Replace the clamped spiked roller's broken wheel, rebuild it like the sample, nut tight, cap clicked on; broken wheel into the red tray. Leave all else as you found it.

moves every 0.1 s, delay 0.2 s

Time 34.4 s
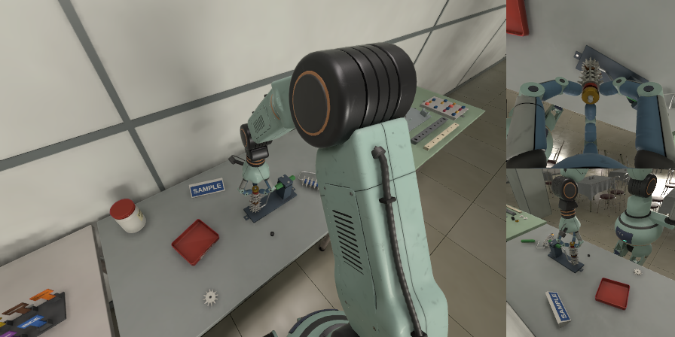C547 R503649364500600501589500546030t500477632i520511633m480511632e528528304

R500500500500559499500t500502500i498499499m502499500
R500500499500560499500t500505500i495497499m504498500
R500500500500559500500i495497500
R500500500500541500500t500504500m504498500
R500500500500518500500t500499500i499500500m501500500
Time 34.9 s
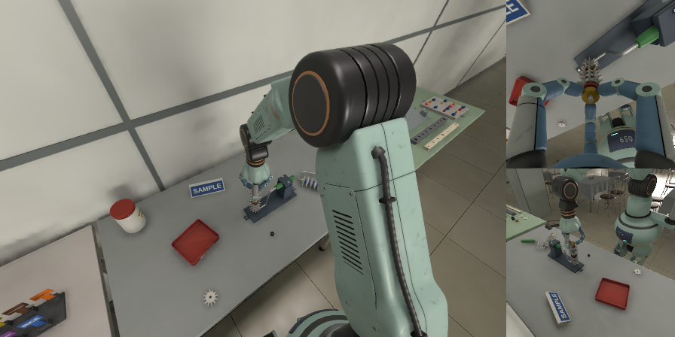C547 R503649364500600500581500441024t500480632i517510632m482510632e528528304

R500500500500504500500t500502498i496498497m504498497
Rt500505496i492496494m507496495
Rt500507496i490494493m509494494
Rt500505497i492496495m507496496
R500499500500499500500t500503498i494496497m506497497
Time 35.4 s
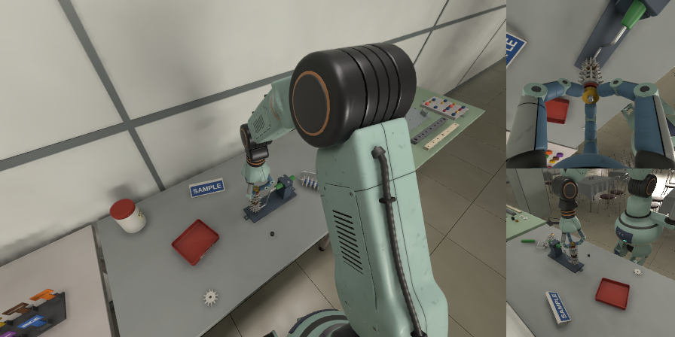C547 R503649364500600500562500422021t500481632i516509632m484509632e528528304

R500499500500482500500
R500499500500459500500
R500499500500444500500t500504498i494496496
R499499500500442500500t500505498i493495495m507497496
R499499500500441501500t500506497i492495494m508496495
